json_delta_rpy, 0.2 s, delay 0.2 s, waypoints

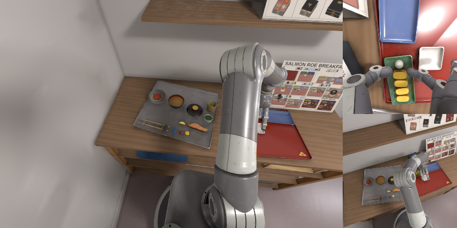R 616 -232 53, 1 -12 -99, -100 -5 0, 33, tips 0 -30 158, 30 124 157, 0 27 160, -30 125 157. Base. Camera 11 171 767, 56 11 -82, 19 -98 0

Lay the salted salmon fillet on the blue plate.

{"arm": {"position": {"x": 0.0, "y": 0.0, "z": 10.0}, "rotation": {"roll": 0.0, "pitch": 0.1, "yaw": -0.8}, "thumb": {"thumb_x": 0.0, "thumb_y": 0.7, "thumb_z": 0.2}, "index": {"index_x": 0.0, "index_y": 0.1, "index_z": 0.7}, "middle": {"middle_x": 0.0, "middle_y": -0.3, "middle_z": 0.1}, "ring": {"ring_x": 0.0, "ring_y": -0.2, "ring_z": 0.3}}, "base": {"forward": 0.3, "left": 0.0, "turn_left": 0.0}}
